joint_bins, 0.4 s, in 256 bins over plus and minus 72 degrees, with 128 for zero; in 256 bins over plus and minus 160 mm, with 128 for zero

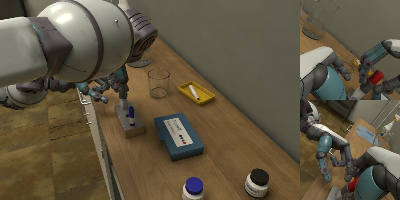R joints 147 15 -115 79 -32 55 117, 757 142 116, 0 0 -100, -26 97 0, 25, tips 21 35 153, 34 81 154, 9 81 154. L joints 52 35 -25 138 -8 -80 122, 712 169 79, 78 -50 -38, -54 -84 0, 27, tips 22 -25 153, 22 -91 154, 9 -54 93. Torso joints 285. Base. Camera 797 -548 556, 6 81 -58, 100 -9 -2

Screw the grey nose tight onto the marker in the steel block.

116 107 141 91 121 194 56 64 129 128 128 128 127 128 128 128 128 128 128 128 128 128 128 128 58 128 128 128 128 128 128 128 128 128 128 128 128 128
